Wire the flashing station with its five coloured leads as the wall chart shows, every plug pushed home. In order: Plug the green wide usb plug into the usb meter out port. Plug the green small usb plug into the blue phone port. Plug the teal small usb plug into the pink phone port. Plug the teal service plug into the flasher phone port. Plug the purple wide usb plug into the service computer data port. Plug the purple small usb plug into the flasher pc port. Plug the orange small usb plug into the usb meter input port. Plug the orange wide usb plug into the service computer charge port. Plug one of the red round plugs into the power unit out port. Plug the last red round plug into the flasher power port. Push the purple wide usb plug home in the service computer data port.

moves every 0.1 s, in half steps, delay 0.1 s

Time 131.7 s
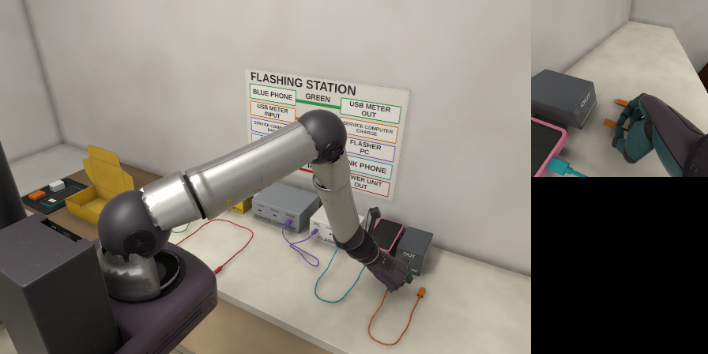C528 R585691459521587544584507446000t517539606i519554608m507544564r490542556l478542551e524567417

R490498491
R479498480502498499500
R459498462504494495500
R443498445504490493500e516484442
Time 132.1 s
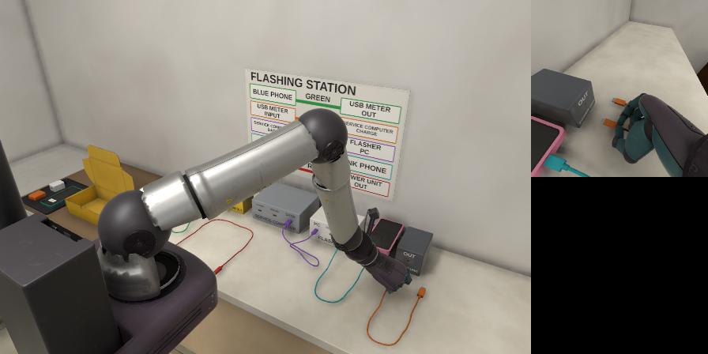C528 R584690458521587545584507446000t517539606i519554608m507544564r490542556l478542551e524567416

R427498432507488491500
R422496429508488492500i501495497
R419494426509488490500t501505497i501494496m500501500
R416494427509488490500t501506497
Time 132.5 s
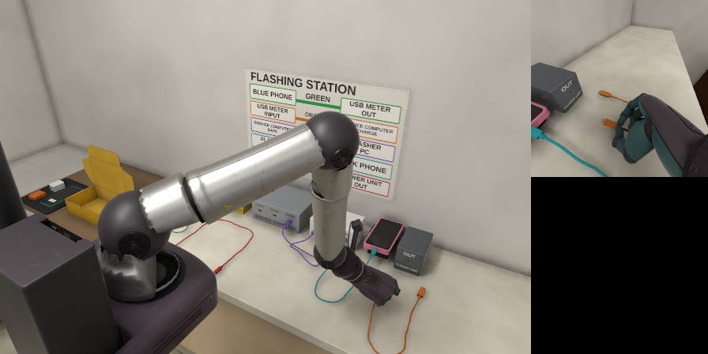C528 R572690446522585549588504452000t517539606i519554608m507544564r490542556l478542551e527564405

R417496425508486492500t502507496i502493495m500501499
R416496427508486492500t502508496i502492495
R415498433508488492500t502509495i502491494
R413496445508490494500e512524443
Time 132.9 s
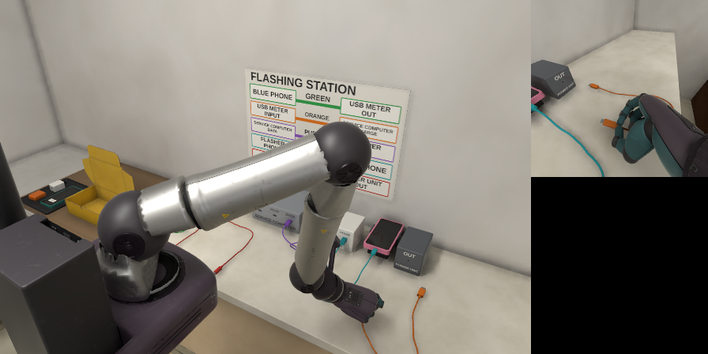C528 R558689434523581554591502459000t518539606i520554608m507545563r490542556l478542551e529565393

R409498469505492495500i501490494r500501499
R405498492505494497500
R399498514
R397498528500498500500
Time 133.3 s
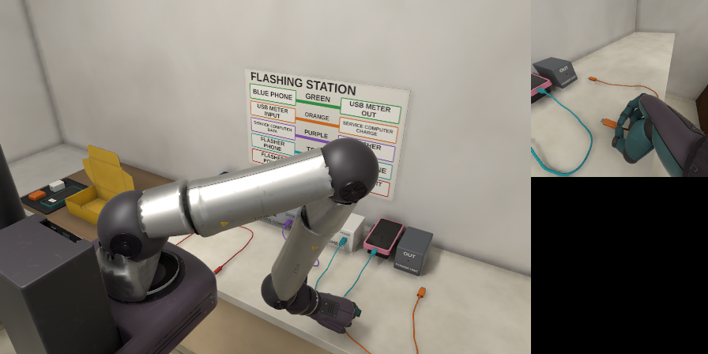C528 R543689429523579558593500463000t518539606i519554608m507545563r490543556l478542551e531569387

R395498533
R395500533t501506497i501493495
R395500535t501504499i501495497
R397500536
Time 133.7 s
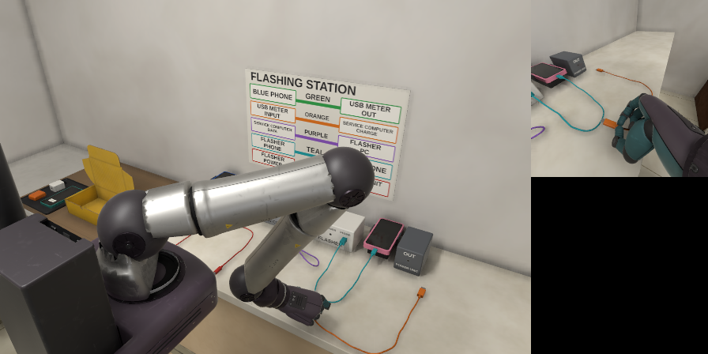C528 R526688435522579557593500464000t518539606i519554608m507545563r490543556l478542551e532576394

R398500538500498500500t501504498i501495496
R400500541t501504498i501495497m500500501
R402498546500494500500r500500501e483568568
R403498550500492500500e477570568
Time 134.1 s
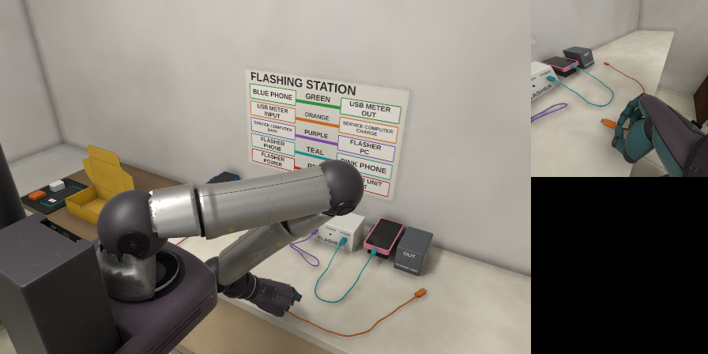C528 R508689442521579557593501464000t518538607i519554608m507545563r490543556l478542551e531587406

R406498555500488500500e471566569
R405500557500488500500
R409500558500488500500
R409500558500488500500
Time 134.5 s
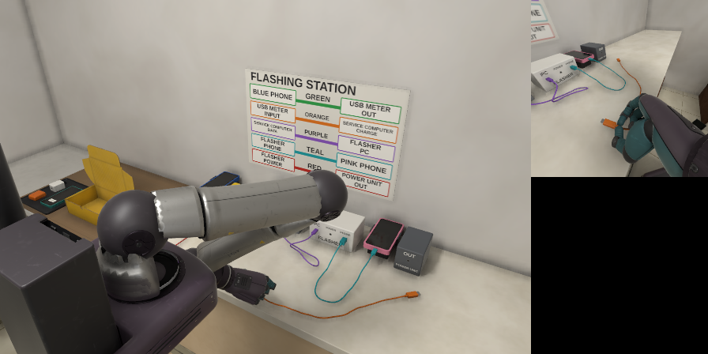C528 R494688450518579558595500469000t518538607i519554608m507545563r490543557l478542551e527598417

R410498556502486499500
R408498556502486499500
R408500556502486501500e435524586
R409500558500488500500e423502599
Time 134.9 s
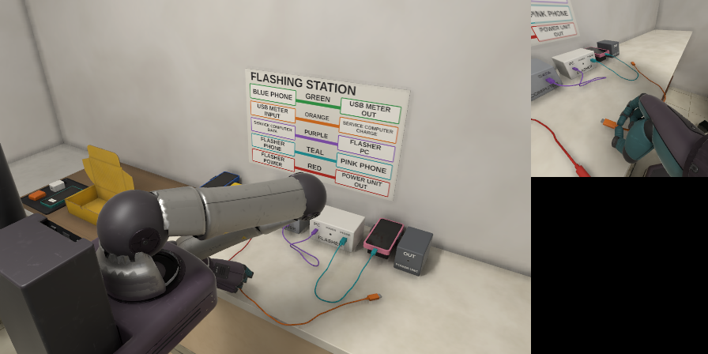C528 R477688461514579560597500477000t518538607i519554608m507545563r490543557l478542551e519607430

R409498558500488500500e408480607
R409498558502488501500e398466607
R411498560502486501500e392456599
R416498564502486501500e393448587
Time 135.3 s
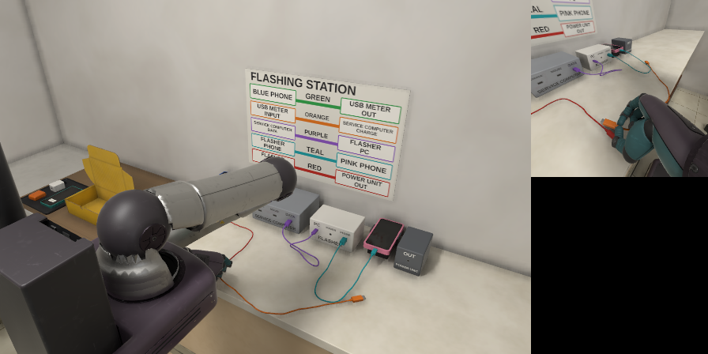C528 R461689472510579561599500484000t518538607i519554608m507545563r490543557l478542551e504605448

R421498569502488501500e397452571
R425496575502490501500
R431496578502490501500
R434496581502488501500
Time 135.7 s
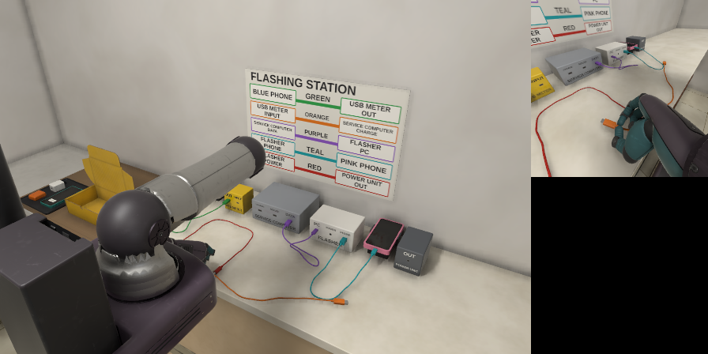C528 R449689482506578562600500491000t518538607i519554608m507545563r490543557l478542551e487598461

R436498582502488501500
R435498584502488501500
R435498584502490501500i501495496
R435496584502490501500
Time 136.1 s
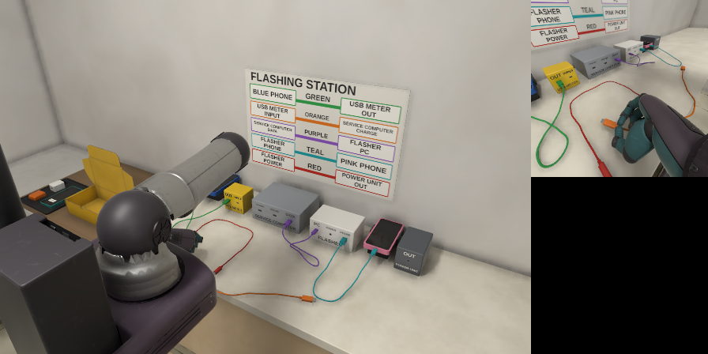C528 R436688499501578563600500498000t518538607i519554608m507545563r490543557l478542551e477597465

R438496582502490501500t500505498i501494496e448508515
R443494580504492501500t500506497r500500499e453510512
R465486573502498501500i502493495m500500499
R492476566502506499500t501508496i502492495
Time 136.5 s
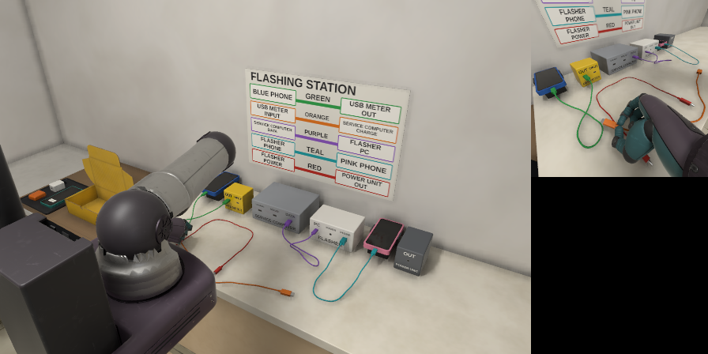C528 R426688512498577563600500502000t518538607i519554608m507545563r490543557l478542551e469598468

R530466556501518498500t501507496
R561460548501528496500t501504498i500495497
R587462547501536496500
R599470548499542496500t500504498m500500501
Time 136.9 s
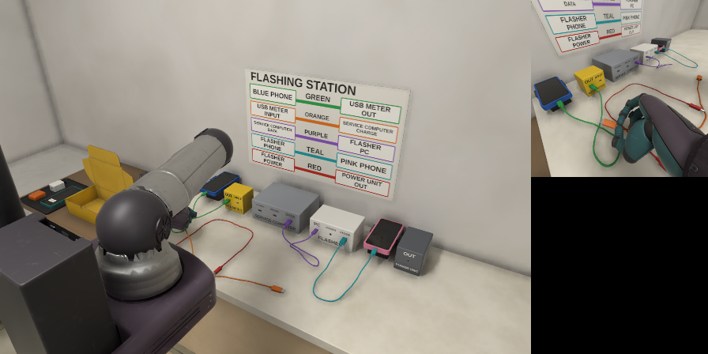C528 R431683523506577564600499492000t518538607i520554608m507545562r490543556l478542551e467596468

R603478549499544496500
R603486547497544497500
R594496543490540499500e507524498
R583508537483536502500
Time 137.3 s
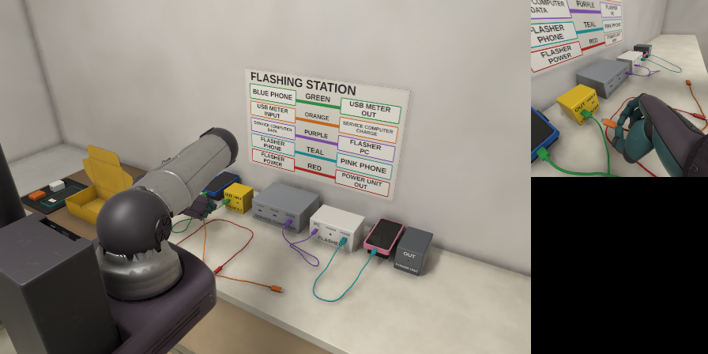C528 R449680532524578559594496467000t518538607i519554608m507545563r490543556l478542551e470595467

R568522531478530506500
R556530530476524510500
R544530529478516511500
R536522529485510508500
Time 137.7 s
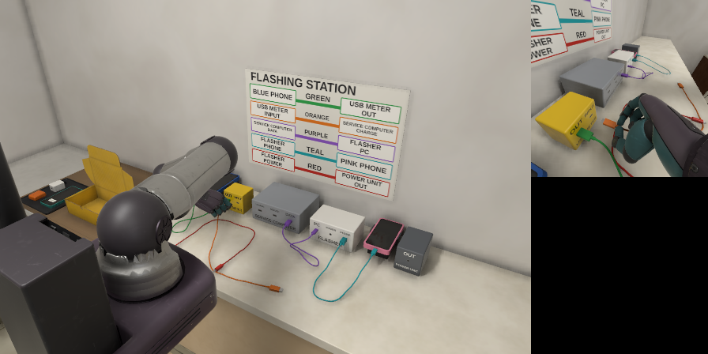C528 R461684538530585543587494452000t518538607i519554608m507545563r490543556l478542551e470601467

R525512523
R516506517498502501500
R508502508
hold
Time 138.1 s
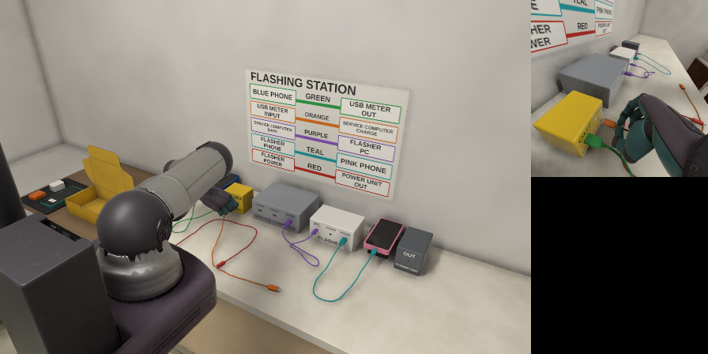C528 R464687541529588538586494449000t518538607i519554608m507545563r490543556l478542551e466604468

hold
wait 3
R503496497
R504496495
hold
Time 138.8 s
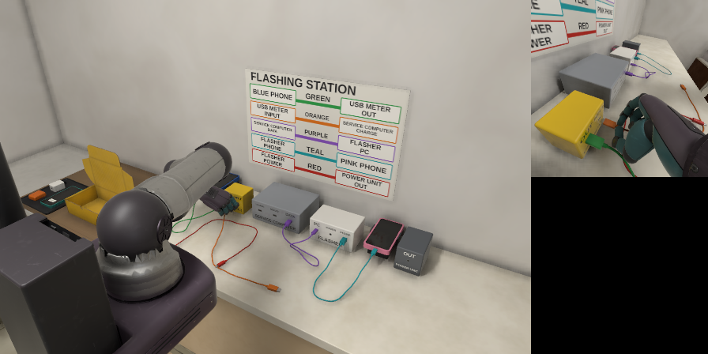C528 R465687542529588538586494449000t518538607i519554608m507545563r490543556l478542551e466605468

R501498496
hold
hold
R501500498498500499500
R502500499496500501500
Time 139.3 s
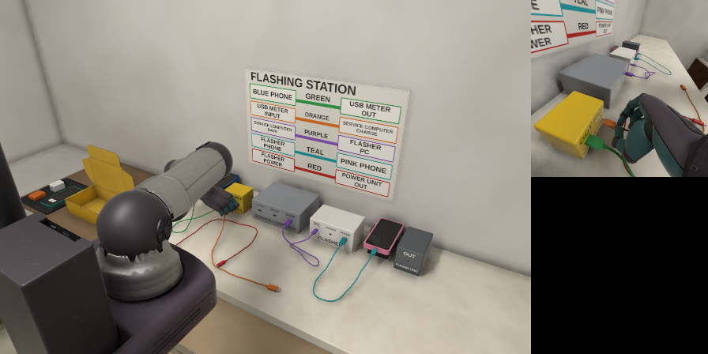C528 R465687542529588538586494449000t518538607i519554608m507545563r490543556l478542551e466604468

R504502499
R506502500496500501500
hold
hold
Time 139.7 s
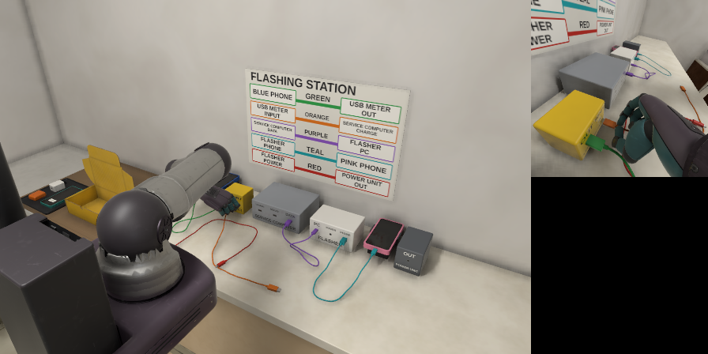C528 R466688542528589535586493450000t518538607i519554608m507545563r490543556l478542551e465605468

hold
R502498499
R504498501
R503498503
R503496503
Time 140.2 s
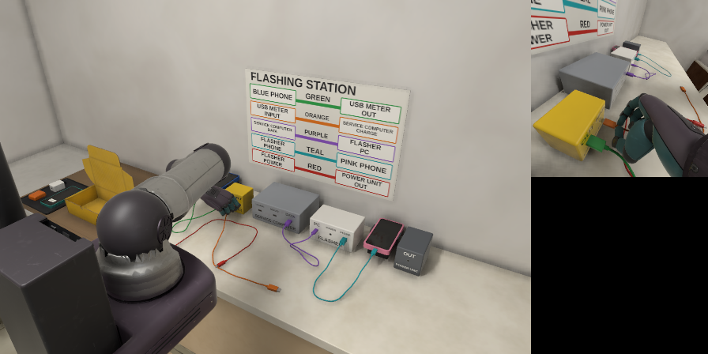C528 R466688543529589535586492450000t518538607i519554608m507545563r490543556l478542551e465605468

R503496503
R503496503
R505496504t501505498
R505498504t501506497i501494496
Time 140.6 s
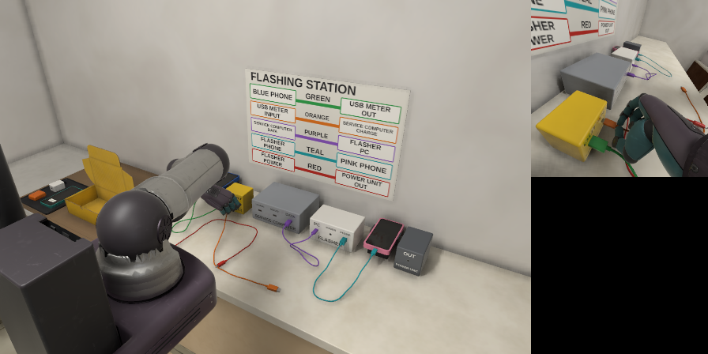C528 R466687543528589535586492450000t517538607i519554608m507545563r490543556l478542551e464606468

R505498504t502507496i501493495
Rt502508496i502492495m500500499
Rt502509495i502491494
hold
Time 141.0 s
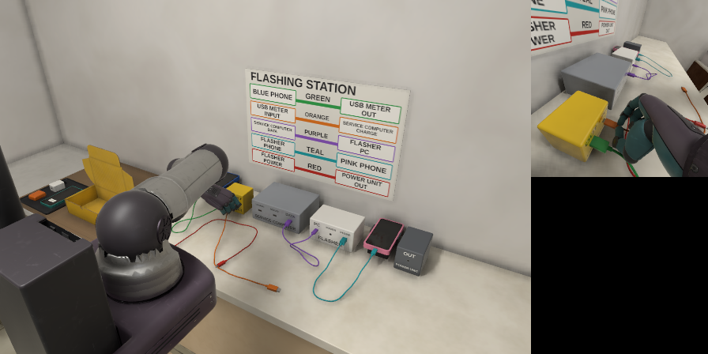C528 R467688544528589535586492450000t517538606i519554608m507545563r490543556l478542551e464606468

Ri501490494
hold
R503496503
R506494510
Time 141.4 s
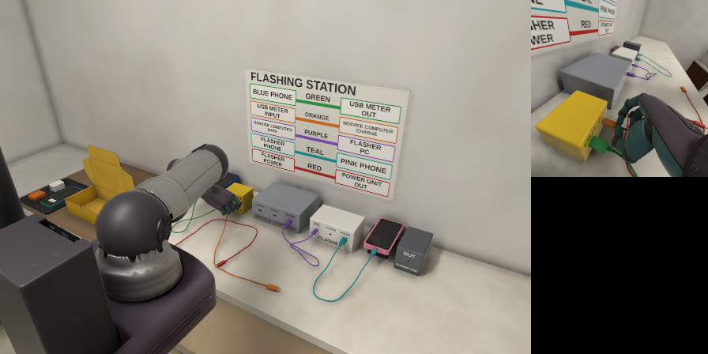C528 R467688543529589535586492449000t518539606i521555608m507545562r490543556l478542551e464606468

R508494515
R509496513
R505498505t501508496i498495498
R504496501
